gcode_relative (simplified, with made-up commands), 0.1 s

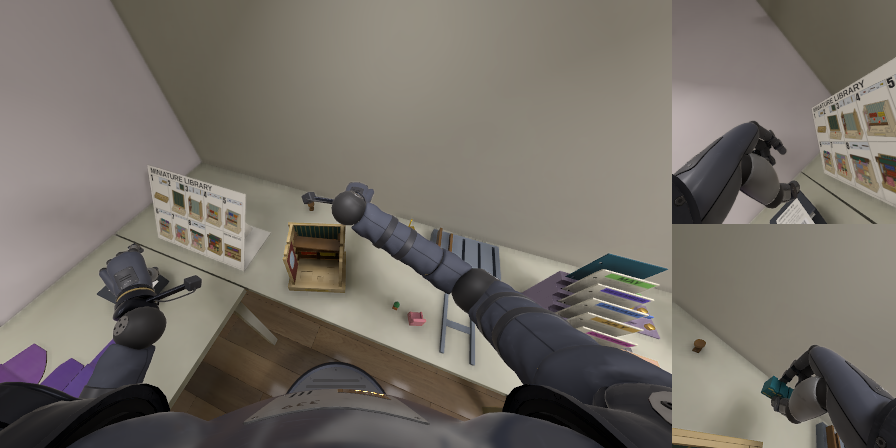R 595 -51 207, 25 -7 -97, 93 -25 26, 7, tips 15 30 125, 16 60 126, 7 45 64, -10 41 58, -22 41 52. L 400 477 221, 55 45 -71, -54 -45 -71, 28, tips 14 -18 124, 15 -76 126, 6 -44 74, -10 -40 66, -21 -39 60. Base. Head 0 52. Camera 125 0 723, 62 0 -79, 0 -100 0

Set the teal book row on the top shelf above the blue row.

T1 G91 G1 X-14.3 Y12.3 Z12.6 A-0.4 B-0.5 C0.4 S0.0
T2 G91 G1 X0.0 Y0.0 Z0.0 A0.0 B0.0 C0.0 S27.3
